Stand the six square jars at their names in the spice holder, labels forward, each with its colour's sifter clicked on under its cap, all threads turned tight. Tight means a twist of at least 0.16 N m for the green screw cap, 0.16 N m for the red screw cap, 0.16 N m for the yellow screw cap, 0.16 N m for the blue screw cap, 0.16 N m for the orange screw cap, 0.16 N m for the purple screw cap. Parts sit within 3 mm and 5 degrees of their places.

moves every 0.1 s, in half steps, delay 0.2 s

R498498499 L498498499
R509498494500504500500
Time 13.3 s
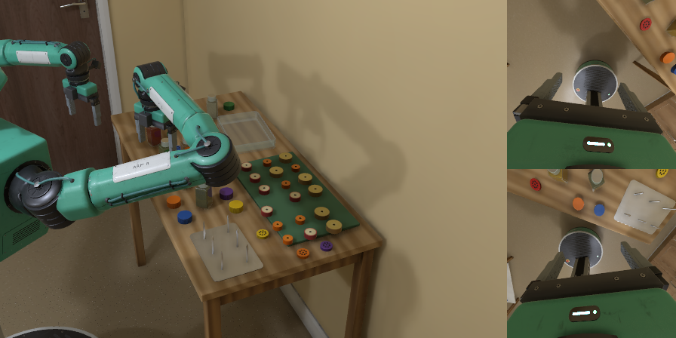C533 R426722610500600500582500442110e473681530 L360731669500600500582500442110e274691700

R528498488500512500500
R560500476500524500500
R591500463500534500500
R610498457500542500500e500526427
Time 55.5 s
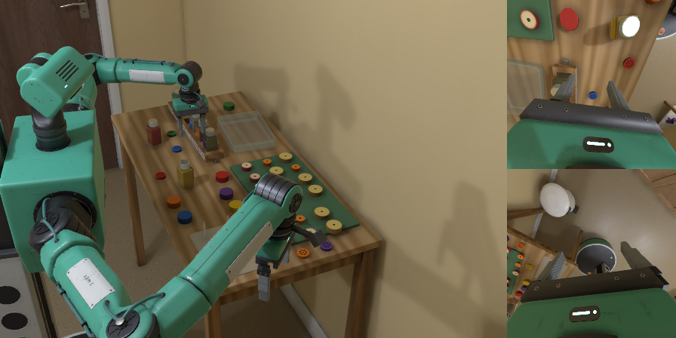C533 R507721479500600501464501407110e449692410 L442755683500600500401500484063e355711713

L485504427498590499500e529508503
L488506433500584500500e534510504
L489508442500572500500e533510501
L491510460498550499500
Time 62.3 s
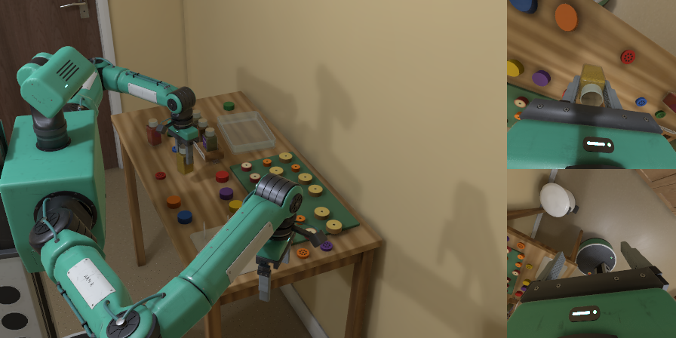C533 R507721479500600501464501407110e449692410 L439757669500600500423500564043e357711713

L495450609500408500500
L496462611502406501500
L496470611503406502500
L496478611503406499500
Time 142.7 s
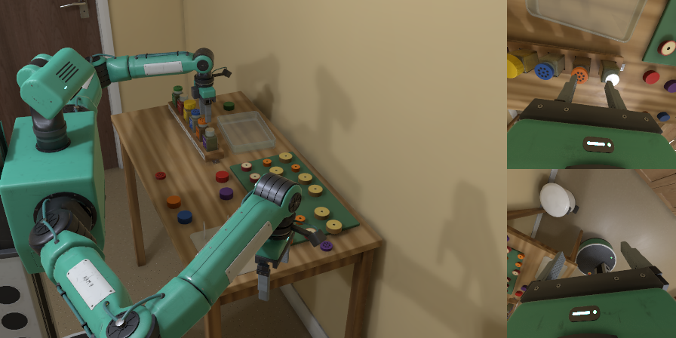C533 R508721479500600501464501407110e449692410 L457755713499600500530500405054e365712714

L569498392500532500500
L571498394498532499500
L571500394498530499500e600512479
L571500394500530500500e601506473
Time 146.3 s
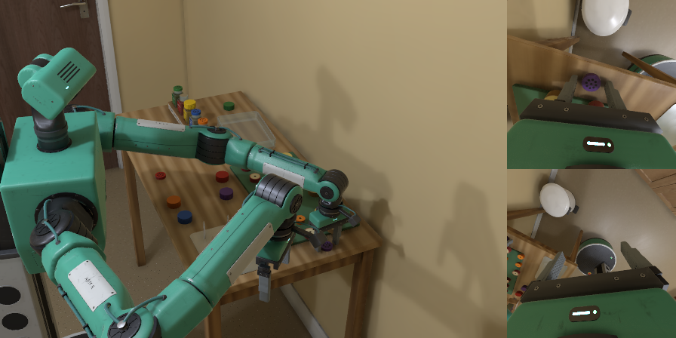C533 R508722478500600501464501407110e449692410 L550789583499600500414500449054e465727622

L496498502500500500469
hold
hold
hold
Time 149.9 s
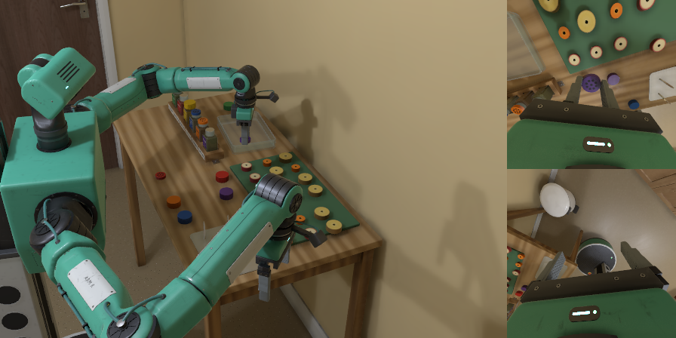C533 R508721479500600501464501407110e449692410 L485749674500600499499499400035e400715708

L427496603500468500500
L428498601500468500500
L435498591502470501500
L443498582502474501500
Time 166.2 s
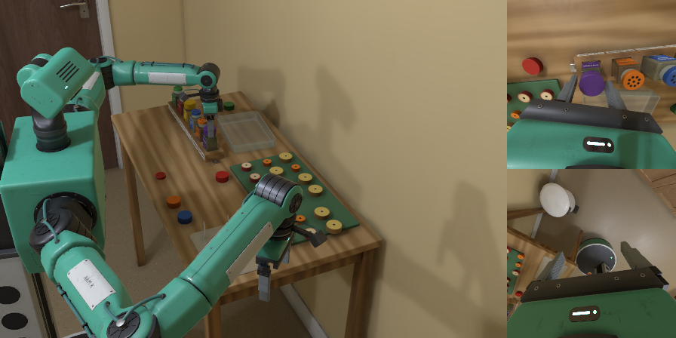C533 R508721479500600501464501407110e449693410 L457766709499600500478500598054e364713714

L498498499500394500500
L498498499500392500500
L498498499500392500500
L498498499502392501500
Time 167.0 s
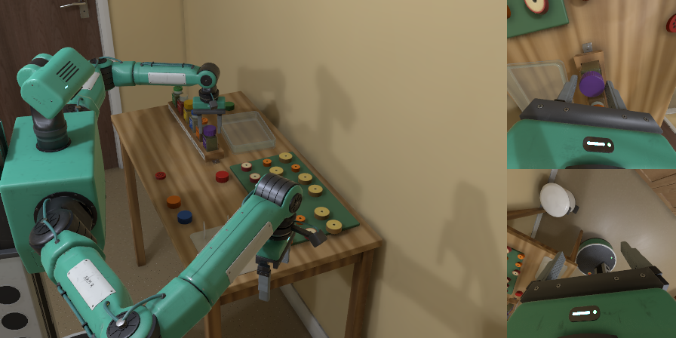C533 R508721479500600501464501407110e449692410 L456765709499600499403499474054e363714714

L498498499502392501500
L498498499500392500500
L498500499500394500500
L497498501502392501500
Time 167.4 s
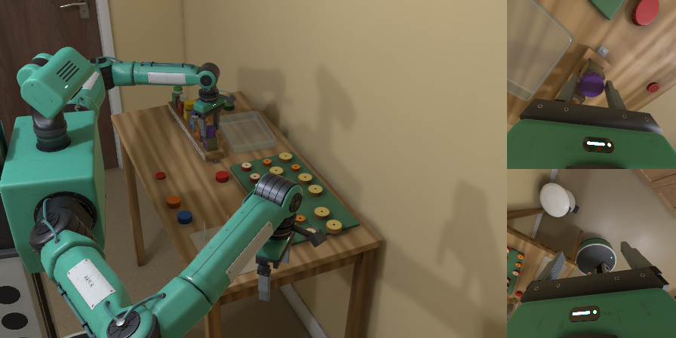C533 R508721479500600501464501407110e449692410 L456765709500600499463499407054e363713714

L497498501502392501500
L498498499501392498500
L497498498501392498500e501492503
L497498498500394500500
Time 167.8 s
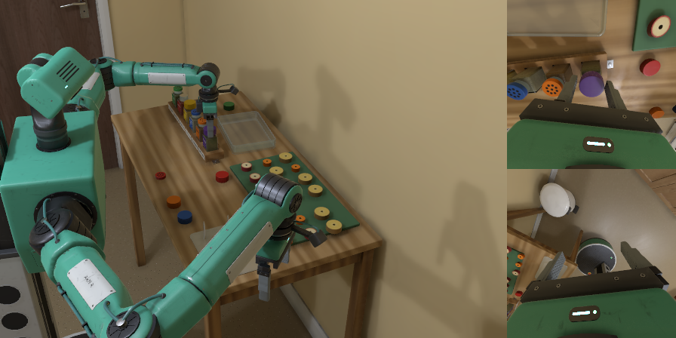C533 R508721479500600501464501407110e449692410 L456765709500600500544500410054e363714714

L498496499500392500500
L498500499500392500500
L498500499500400500477
L498498499500434500500
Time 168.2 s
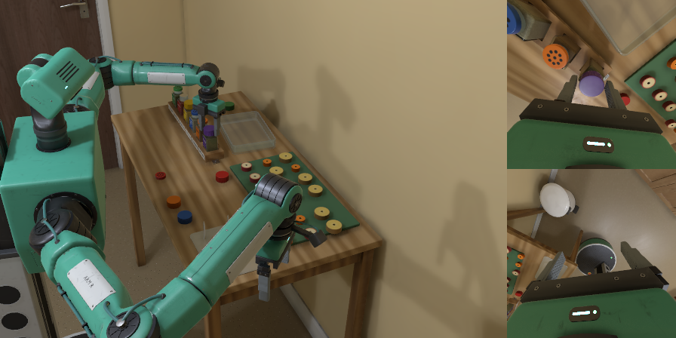C533 R507721479500600501464501407110e449692410 L456765709499600500592501462054e363713714

L498496499500480500500
L498498499500540500500
L498498499500588500500
L498498499500606500500
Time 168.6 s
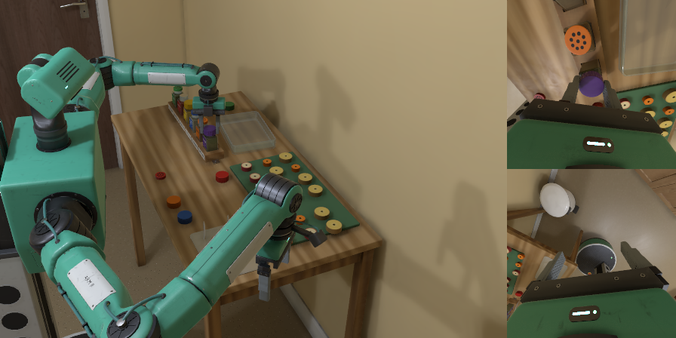C533 R508721479500600501464501407110e449693410 L456765709499600500600501494044e363713714

L497496498498608499500
L497496498498608499500
L498496499500610500500
L499498497499610502500
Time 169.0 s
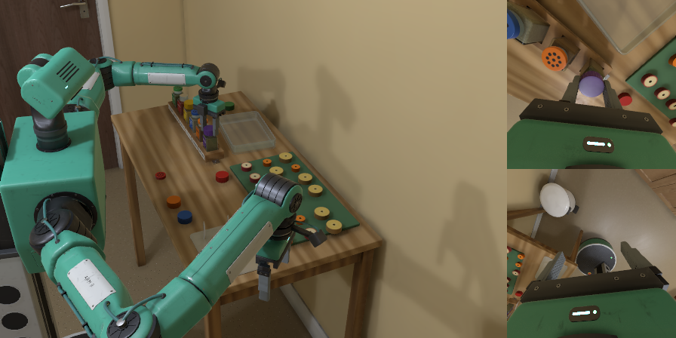C533 R508721479500600501464501407110e449693410 L456765709500600500566500425044e363713714

L499498497499610502500
L497496498498608499500e502496501
L497496498498608499500
L497496498498610499500
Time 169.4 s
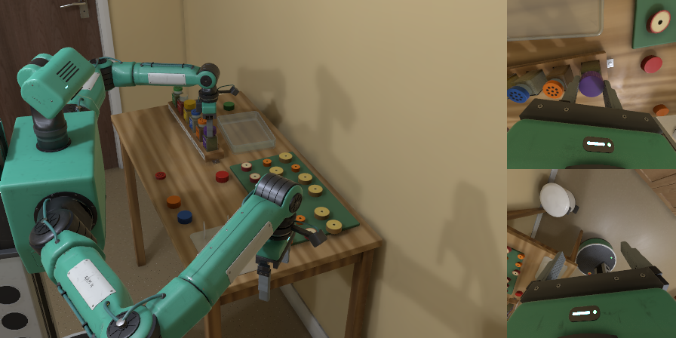C533 R508721479500600501464501407110e449692410 L456766709499600500488500401044e363713714

L498498496499610502500
L498498496499608502500
L497498498499608502500
L497496498497610501500
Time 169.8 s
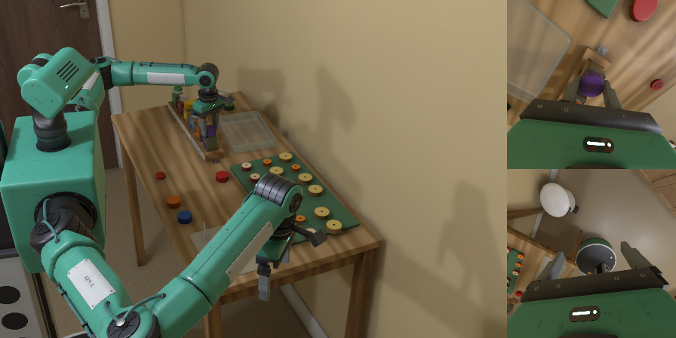C533 R507721479500600501464501407110e449692410 L456765709500600500418500442044e363713714

L497496498499610502500e506496502
L497496498499608502500
L497496498499608502500
L497498498499610502500
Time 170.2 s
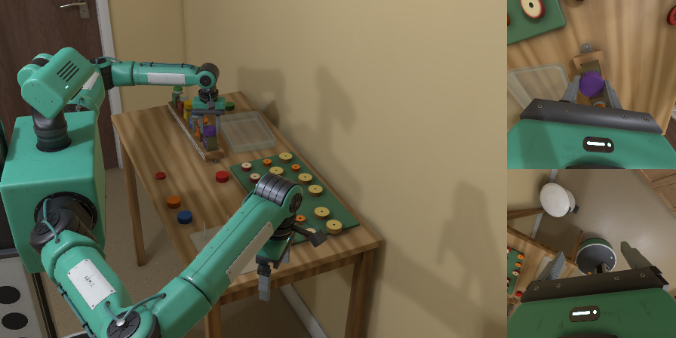C533 R507721479500600501464501407110e449692410 L456765709500600500402500521044e363713714

L497498498499602502500
L497498498500566500500
hold
L498498499500510500500
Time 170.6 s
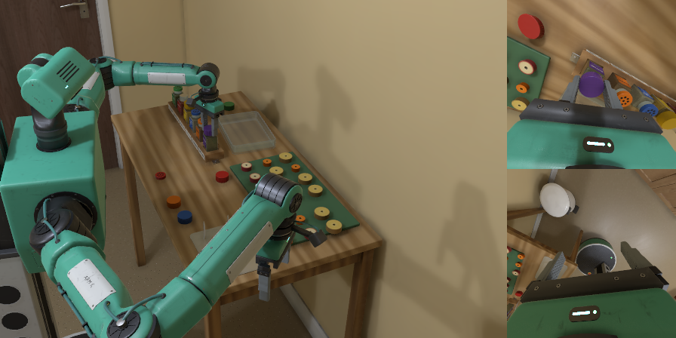C533 R507721479500600501464501407110e449692410 L456765709499600500442500581044e363713714

hold
L498498499500506500515
hold
hold
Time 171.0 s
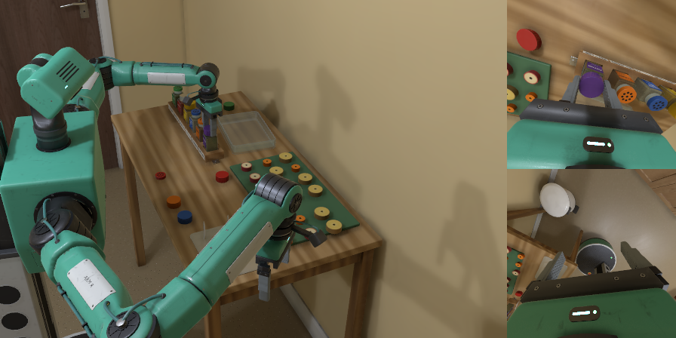C533 R507721479500600501464501407110e449692410 L456765709499600500446500584044e363713714

hold
hold
hold
L498476499
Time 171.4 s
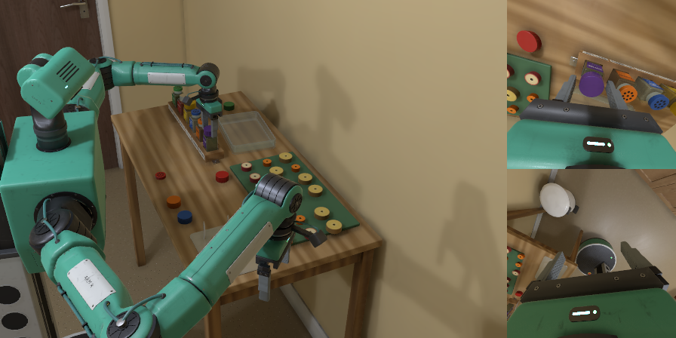C533 R507721479500600501464501407110e449692410 L456765709499600500448500585059e363713714

L497456491500502500500
L491450453500514500500
L485454412500528500500
L479472386500538500500
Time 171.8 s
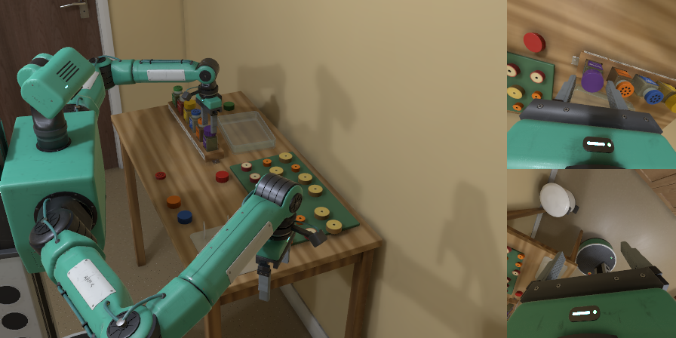C533 R507721479500600501464501407110e449692410 L455758705499600500452500588059e363712714

L477492375500542500500e519500501
L477504372497542501500e526500501
L477510375497542501500
L480526389497538501500
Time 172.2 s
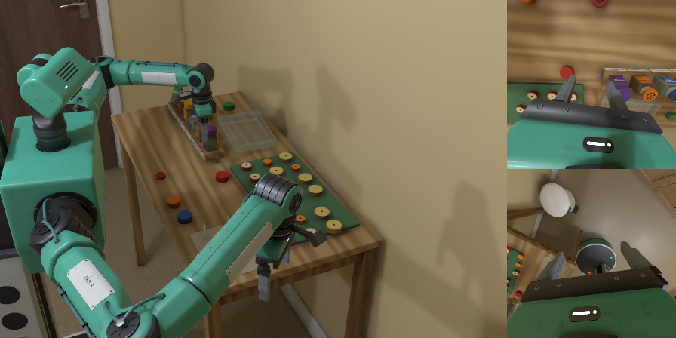C533 R507721479500600501464501407110e449692410 L451755675500600500484500599059e366712714

L485542409497530501500
L489542446500518500500
L494532477
L497518493
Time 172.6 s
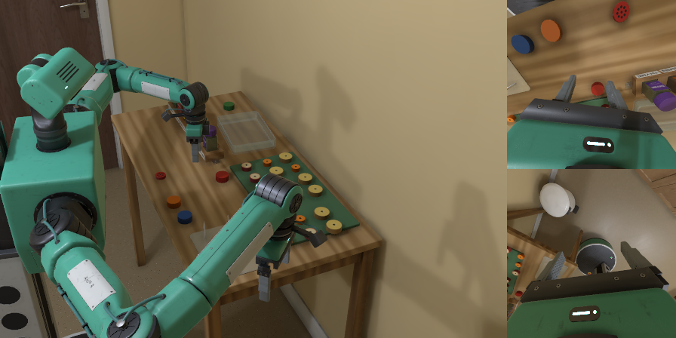C533 R508722479500600501464501407110e449692410 L449763659499600500503500600059e374715714

hold
hold
hold
B500503500
B498511502
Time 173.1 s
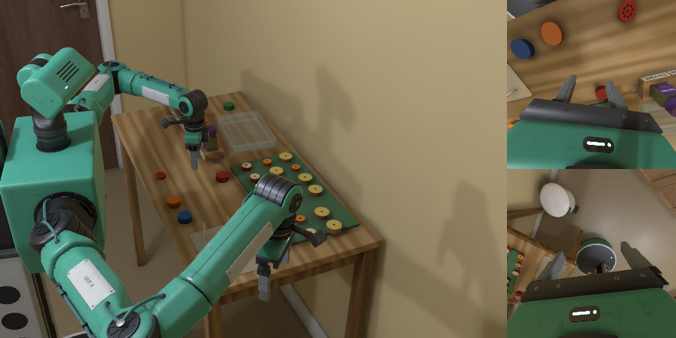C533 R507721479500600501464501407110e449693410 L448765659499600500503500600059e374716713

B496523505
B494535508
B493545510
B492553512
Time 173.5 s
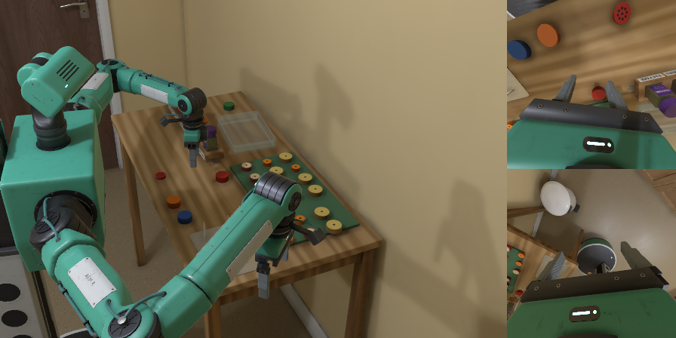C533 R506722486500600501465501406110e447692420 L445765665499600501502499600059e368716722

B491558513
B490561514
B489562514
B489561514
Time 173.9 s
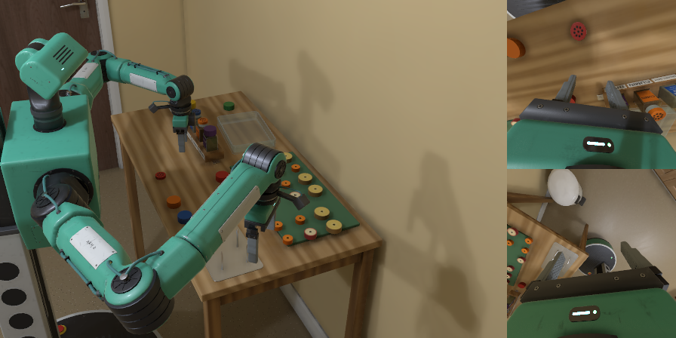C533 R499722515500600501469501405110e443693447 L431765692499600500498500600059e352716746

B491556513
B492549511
B493541509
B495531507
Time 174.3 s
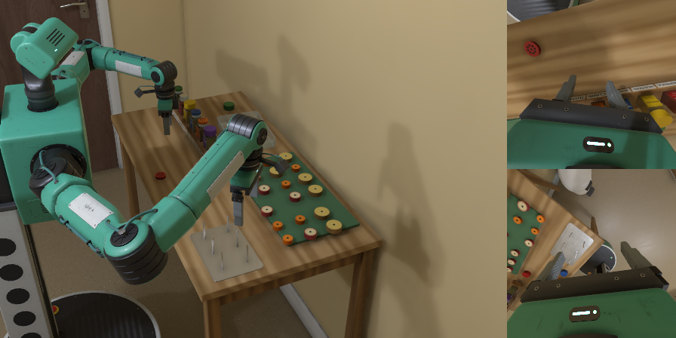C533 R490721545500600500473500404110e437692474 L415765719500600500494500600059e335716769

B497520505
hold
hold
hold
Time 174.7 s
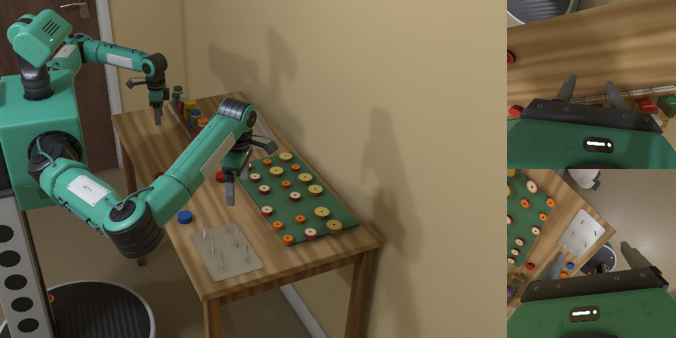C533 R485721559500600500474500403110e435693484 L407765732500600500492500600059e328716777

hold
hold
hold
hold
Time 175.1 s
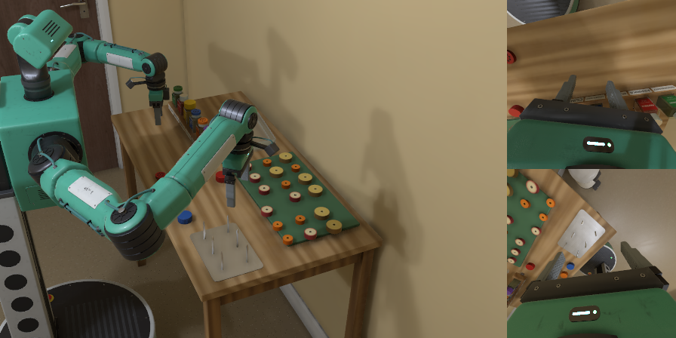C533 R486722558500600501474501403110e435693483 L408765730499600500492500600059e328716777

hold
L502478504500492500500
L510460514500478500504
L529454535500450500500
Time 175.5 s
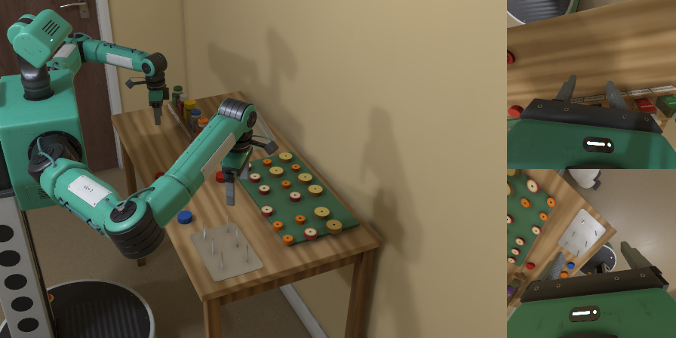C533 R486721558500600501474501403110e435693483 L408765731499600500491500600059e328716777

L546456553502422501500
L552468562502408501500
L555478565503404499500
L554486566503404499500e532498500
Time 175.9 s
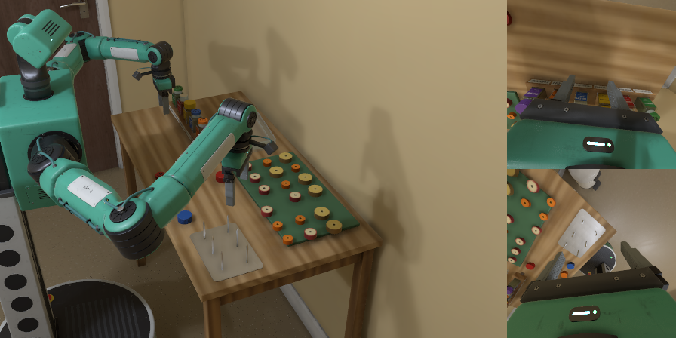C533 R486721558500600501474501403110e435693483 L415755740499600500449500586063e333715777

L553492564501404498500
L555496565501404498500
L555498565503404499500
L554502566503404499500
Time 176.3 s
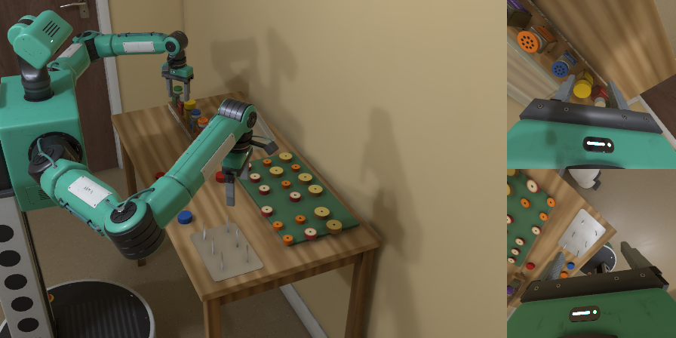C533 R486721558500600501474501403110e435693483 L428753755499600499404500528063e340715777

L553502564501404498500
L553504564501404498500e550500491
L555506565502402501500e557498488
L555510565503402499500e561502486
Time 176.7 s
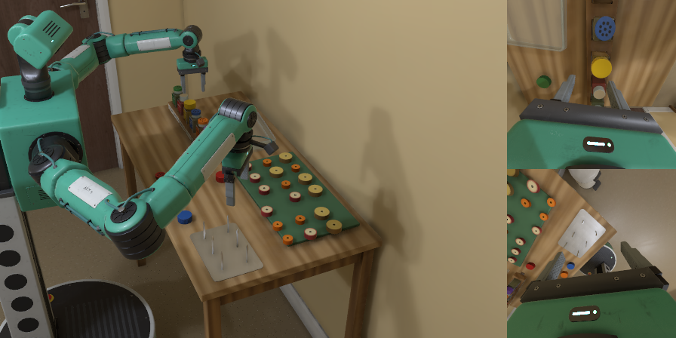C533 R486721558500600501474501403110e435693483 L440753769499600499410499456063e350716776

L555514565503404499500e560504483
L554518566503404499500
L555524565503404499500
L555536565503404499500
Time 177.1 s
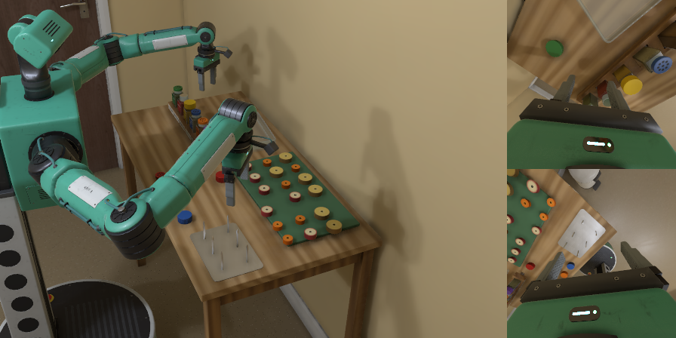C533 R486721558500600501474501403110e435692483 L452756784499600499464499407063e363716772

L553548564503406499500
L544566552504422498500
L533576540504440498500
L517564524501464498500
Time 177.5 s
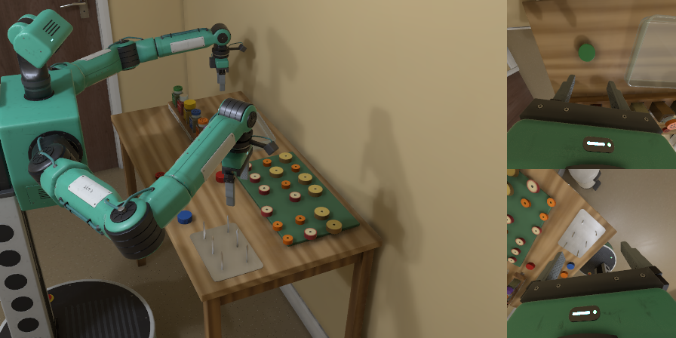C533 R486721558500600501474501403110e435693483 L464765798499600499535499406063e379720765

L506542509501488498500
L499520502
L498504499501500498500
hold
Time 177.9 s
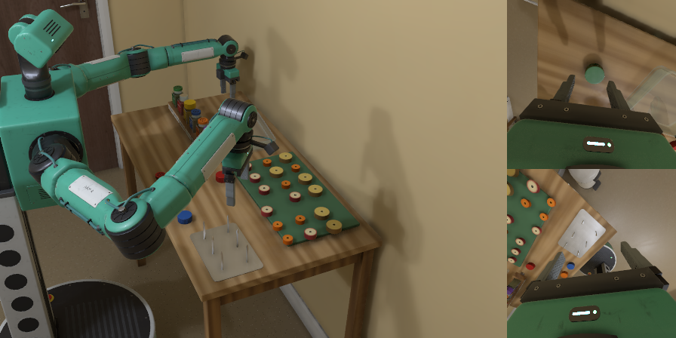C533 R486721558500600501474501403110e435693483 L468778803499600499555500416063e384723761

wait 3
L497498498
hold
L497498498
hold
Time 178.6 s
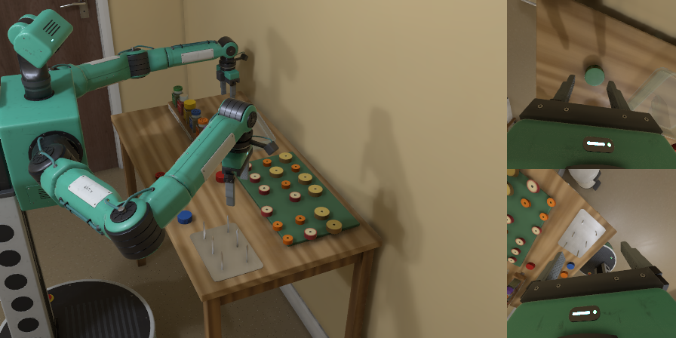C533 R486721558500600501474501403110e435693483 L468778802500600499555500416063e384724762

hold
L500514493500484500500e509502494
L502532487500472500500e510510492
L502542489500480500500
L501542496
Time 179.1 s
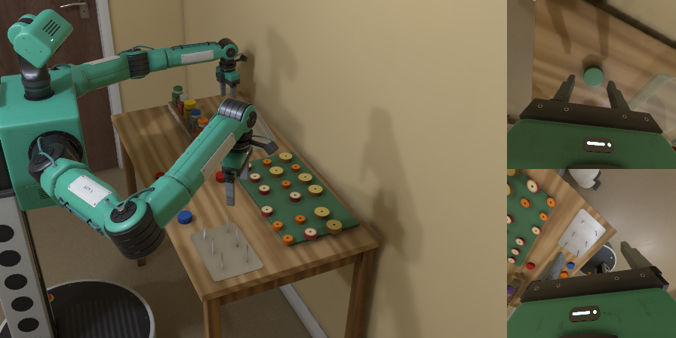C533 R486721558500600501474501403110e435692483 L468783801499600499565500424063e384724761

L498526499
L496512499
hold
hold
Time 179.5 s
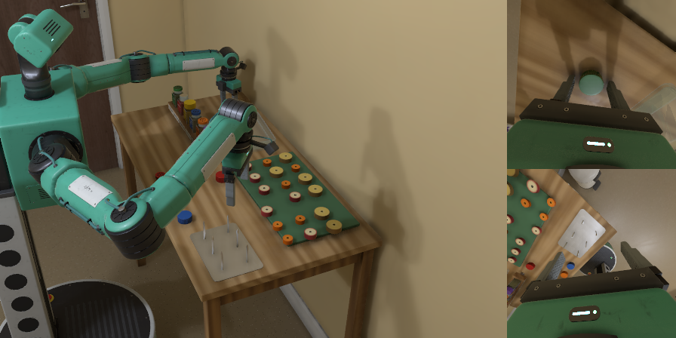C533 R486721558500600501474501403110e435692483 L468788801499600499566500425063e385728760

L498496499500500500469
hold
hold
hold
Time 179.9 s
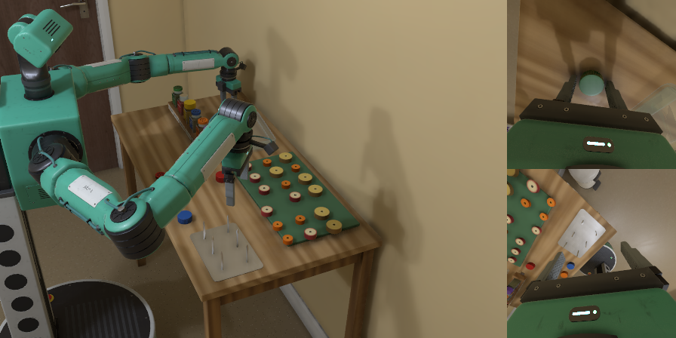C533 R486721558500600501474501403110e435692483 L468788801499600499566500425044e385728760

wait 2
L496478499
L494454498500496500500
L487422498500486500500
L473400496500472500500
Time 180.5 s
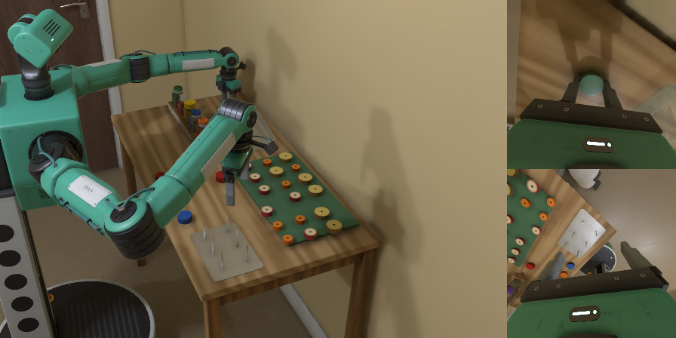C533 R486721558500600501474501403110e435692483 L468783801499600499567500426044e384726761

L453390494500448500500e450460534
L437400493500430500500
L426420490500418500500
L422440490498410499500
